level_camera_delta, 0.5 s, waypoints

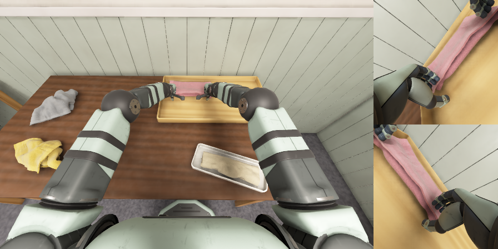R 119 578 611, 0 98 20, -8 -20 98, 37, tips 13 14 104, 18 64 105, 3 64 105, -11 65 102. L -80 578 607, 1 98 19, -10 19 -98, 37, tips 13 -14 104, 17 -64 105, 3 -65 105, -10 -64 102. Base. Head 0 55. Camera 622, 0 82 57, 100 0 0

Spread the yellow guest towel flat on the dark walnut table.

R499437453499500500501t500500500i500500500m500500500r501501500 L499437454499500500501t500500500i500500500m501500500r500500500 B500500500
